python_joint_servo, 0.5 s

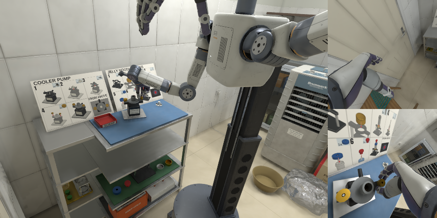R joints 13 -3 17 97 -46 -115 92, 412 -400 142, 0 1 -100, -58 -81 0, 25, tips 16 27 124, 23 65 125, 6 67 125, -10 40 62, -21 40 56. L joints 11 115 19 108 109 -75 25, 443 401 645, 0 0 -100, -100 0 0, 96, tips 15 12 123, 21 -106 124, 4 -106 125, -13 -107 122, -28 -104 102. Torso joints 901. Camera 548 763 676, -22 -86 -47, -97 22 6
right.servo_j([0.230, -0.057, 0.303, 1.692, -0.811, -2.011, 1.605])
right.gripper.move(0.025)
right.move_thumb(0.016, 0.027, 0.124)
right.move_index(0.023, 0.065, 0.125)
right.move_middle(0.006, 0.067, 0.125)
right.move_ring(-0.010, 0.040, 0.062)
right.move_little(-0.021, 0.040, 0.056)
left.servo_j([0.193, 2.003, 0.325, 1.892, 1.896, -1.303, 0.444])
left.gripper.move(0.096)
left.move_thumb(0.015, 0.012, 0.123)
left.move_index(0.021, -0.106, 0.124)
left.move_middle(0.004, -0.106, 0.125)
left.move_ring(-0.013, -0.107, 0.122)
left.move_little(-0.028, -0.104, 0.102)
torso.move(0.901)

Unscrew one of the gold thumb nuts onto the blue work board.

right.servo_j([0.015, 0.080, 0.154, 1.907, -0.584, -1.800, 1.267])
right.gripper.move(0.003)
right.move_thumb(0.017, 0.047, 0.118)
right.move_index(0.022, 0.056, 0.123)
right.move_middle(0.006, 0.057, 0.122)
right.move_ring(-0.010, 0.041, 0.060)
right.move_little(-0.021, 0.041, 0.054)
left.servo_j([0.192, 2.004, 0.326, 1.892, 1.897, -1.303, 0.444])
